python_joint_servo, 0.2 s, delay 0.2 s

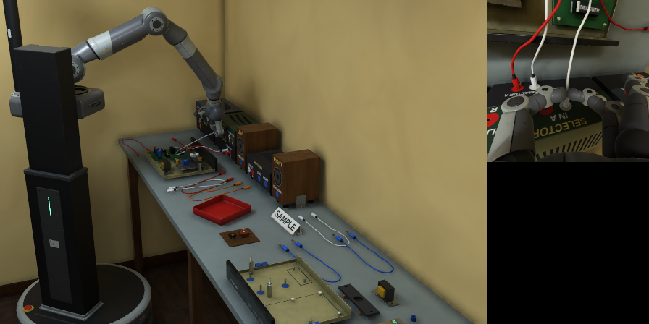R joints 53 59 9 86 14 35 -123, 569 -410 921, 32 12 -94, 65 70 31, 0, tips 0 -13 158, 30 104 172, 0 9 161, -30 104 172. Torso joints 921. Base. Camera -2004 -1590 1860, 87 35 -36, 37 -93 0
arm.servo_j([0.917, 1.022, 0.149, 1.504, 0.249, 0.611, -2.146])
arm.gripper.move(0.000)
arm.move_thumb(0.000, -0.013, 0.158)
arm.move_index(0.030, 0.104, 0.172)
arm.move_middle(0.000, 0.009, 0.161)
arm.move_ring(-0.030, 0.104, 0.172)
torso.move(0.921)
base.move(0.000, 0.000, 0.000)

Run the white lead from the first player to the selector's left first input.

arm.servo_j([0.922, 1.014, 0.154, 1.522, 0.252, 0.600, -2.149])
arm.gripper.move(0.001)
arm.move_thumb(0.000, -0.015, 0.158)
arm.move_index(0.030, 0.116, 0.163)
arm.move_middle(0.000, 0.011, 0.160)
arm.move_ring(-0.030, 0.116, 0.163)
